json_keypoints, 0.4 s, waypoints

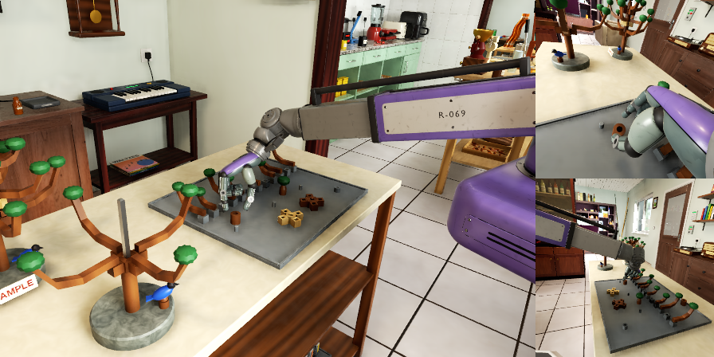R 602 298 56, -39 19 -90, 44 90 0, 17, tips 15 23 122, 16 72 123, 6 36 87, -9 31 78, -18 32 70. Base. Camera -132 765 531, 72 -55 -42, -59 -81 5
{"arm": {"points": [648.7, 274.7, 163.8, 593.7, 281.5, 55.8, 609.8, 314.4, 55.9], "thumb": [15.1, 22.8, 122.5], "index": [15.6, 72.3, 122.9], "middle": [6.1, 36.4, 86.6], "ring": [-8.7, 31.2, 78.5], "little": [-18.2, 31.8, 70.3]}, "base": [0.0, 0.0, 0.000]}

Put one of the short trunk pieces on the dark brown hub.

{"arm": {"points": [647.7, 274.8, 143.5, 592.6, 281.5, 35.5, 608.8, 314.7, 35.6], "thumb": [15.3, 22.9, 122.5], "index": [15.5, 72.7, 122.9], "middle": [6.0, 35.8, 87.0], "ring": [-8.8, 31.1, 78.3], "little": [-17.6, 32.0, 70.6]}, "base": [0.1, -0.2, 0.000]}
